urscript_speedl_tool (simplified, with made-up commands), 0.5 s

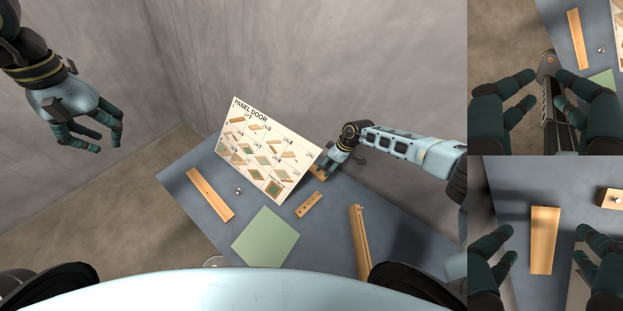R 413 630 384, 0 100 -1, -70 -1 -71, 72, tips 18 -44 131, 19 44 131, -19 44 131, -19 -45 131. L -271 269 231, 0 100 0, 94 0 35, 22, tips 19 19 131, 19 -19 131, -19 -19 131, -19 19 131. Base. Head 0 55. Camera 721, 0 82 57, 100 0 0

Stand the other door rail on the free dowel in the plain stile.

right: speedl(in_tool([0.000, 0.000, 0.030, -0.02, 0.00, 0.04]), a=5)
right: rq_move(89)
right: set_thumb([0.000, 0.000, 0.000])
right: set_index([0.000, 0.000, 0.000])
right: set_middle([0.000, 0.000, 0.000])
right: set_ring([0.000, 0.000, 0.000])
left: speedl(in_tool([0.000, 0.000, 0.000, 0.00, 0.00, 0.00]), a=5)
left: rq_move(204)
left: set_thumb([0.000, 0.000, 0.000])
left: set_index([0.000, 0.000, 0.000])
left: set_middle([0.000, 0.000, 0.000])
left: set_ring([0.000, 0.000, 0.000])
set_base([0.000, 0.000, 0.000])
set_head([0.00, 0.00])
